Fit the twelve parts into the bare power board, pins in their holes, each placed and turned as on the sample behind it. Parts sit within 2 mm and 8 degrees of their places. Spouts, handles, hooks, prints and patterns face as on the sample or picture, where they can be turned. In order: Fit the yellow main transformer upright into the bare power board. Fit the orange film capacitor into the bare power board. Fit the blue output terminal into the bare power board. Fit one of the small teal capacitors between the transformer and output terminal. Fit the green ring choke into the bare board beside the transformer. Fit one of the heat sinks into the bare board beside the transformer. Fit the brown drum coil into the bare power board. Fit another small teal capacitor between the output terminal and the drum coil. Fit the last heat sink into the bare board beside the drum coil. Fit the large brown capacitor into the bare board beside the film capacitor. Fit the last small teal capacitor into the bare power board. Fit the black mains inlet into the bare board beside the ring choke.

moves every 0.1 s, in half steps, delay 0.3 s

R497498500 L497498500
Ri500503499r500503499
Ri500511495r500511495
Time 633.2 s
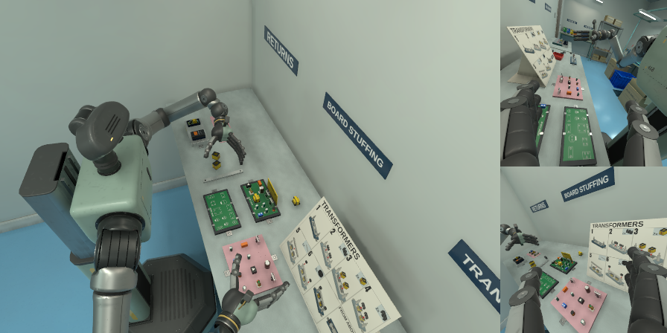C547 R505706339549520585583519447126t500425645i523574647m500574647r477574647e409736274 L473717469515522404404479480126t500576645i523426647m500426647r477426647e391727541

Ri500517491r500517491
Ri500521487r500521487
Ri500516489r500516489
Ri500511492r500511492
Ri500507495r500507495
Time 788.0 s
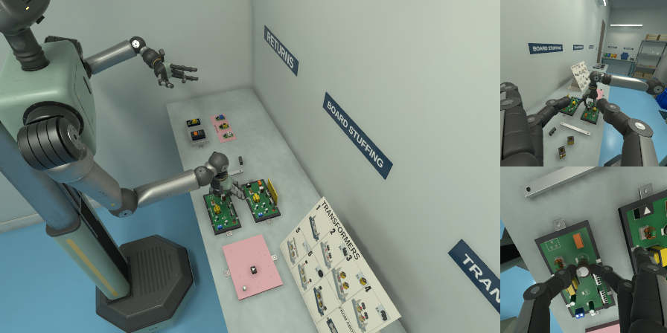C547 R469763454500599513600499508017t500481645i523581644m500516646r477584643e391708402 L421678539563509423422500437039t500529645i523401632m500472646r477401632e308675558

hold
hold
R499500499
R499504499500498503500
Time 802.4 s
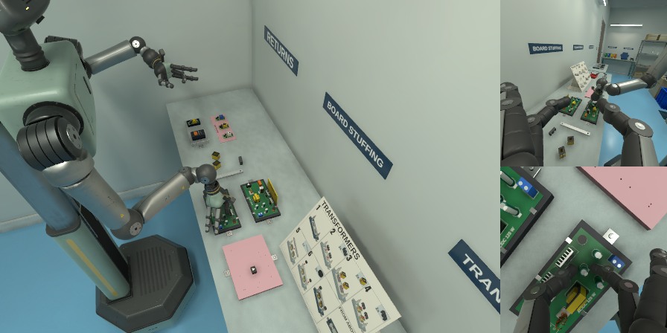C547 R471770434523596488456499410018t500481645i523599632m500517647r477599632e400709381 L421678539563509423422500437039t500529645i523401632m500472646r477401632e308675558

R500474497i500501499
R500472497
R500472497
R499478499
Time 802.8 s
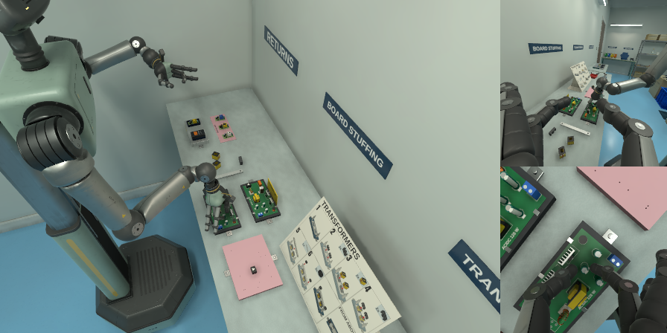C547 R470767434523596488456499410018t500481645i523602629m500517647r477599632e403708379 L421678539563509423422500437039t500529645i523401632m500472646r477401632e308675558

R499488499
R499496499
hold
hold
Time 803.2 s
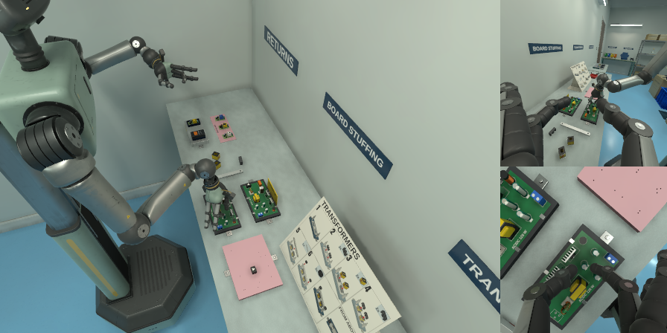C547 R471762434523596488456499410018t500481645i523603629m500517647r477599632e408706376 L421678539563509423422500437039t500529645i523401632m500472646r477401632e308675558

R500496494t500497500m500503500
R504492490500496500500t500493500m500506500
R513488471501488501500m500506500
R523490447503480503500
R538492423502472504500
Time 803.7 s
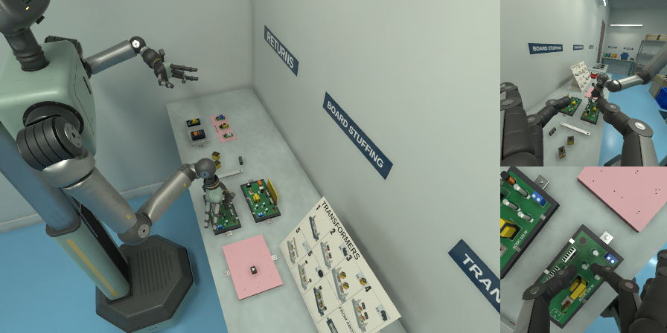C547 R471762434523596488456499410021t500480645i523603629m500519647r477599632e408706375 L421678539563509423422500437039t500529645i523401632m500472646r477401632e308675558

R547496404502464504500
R550500395502462504500r500504496
R551500394500462506500
R554500394500460506500
